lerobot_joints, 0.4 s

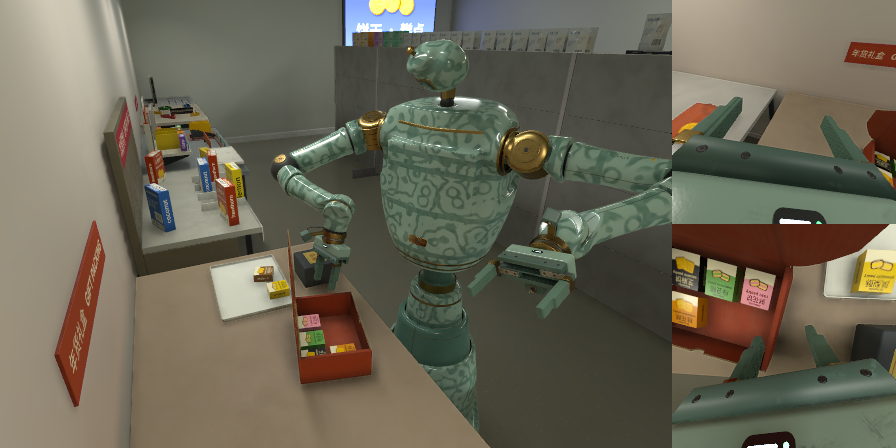R joints 71 40 -95 121 78 -100 -52, 395 -147 110, 27 -4 -96, -19 -98 -1, 58. L joints 32 92 -42 128 4 -35 -89, 514 381 355, 97 -12 -22, -17 -96 -21, 110. Torso joints 389. Base. Camera 1104 552 742, -67 -62 -42, -67 74 -1
{"right_j1.pos": 70.6, "right_j2.pos": 39.9, "right_j3.pos": -95.4, "right_j4.pos": 121.4, "right_j5.pos": 78.1, "right_j6.pos": -100.1, "right_j7.pos": -52.2, "right_grip.pos": 53, "left_j1.pos": 31.6, "left_j2.pos": 91.7, "left_j3.pos": -42.1, "left_j4.pos": 127.8, "left_j5.pos": 3.7, "left_j6.pos": -34.7, "left_j7.pos": -89.3, "left_grip.pos": 100, "t1.pos": 389.2, "forward.pos": 0.0, "left.pos": 0.0, "turn_left.pos": 0.0}

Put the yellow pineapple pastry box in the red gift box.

{"right_j1.pos": 67.3, "right_j2.pos": 58.1, "right_j3.pos": -94.9, "right_j4.pos": 126.9, "right_j5.pos": 68.9, "right_j6.pos": -89.5, "right_j7.pos": -66.3, "right_grip.pos": 62, "left_j1.pos": 31.6, "left_j2.pos": 91.6, "left_j3.pos": -42.1, "left_j4.pos": 127.8, "left_j5.pos": 3.9, "left_j6.pos": -34.8, "left_j7.pos": -89.5, "left_grip.pos": 100, "t1.pos": 389.2, "forward.pos": 0.0, "left.pos": 0.1, "turn_left.pos": 0.0}
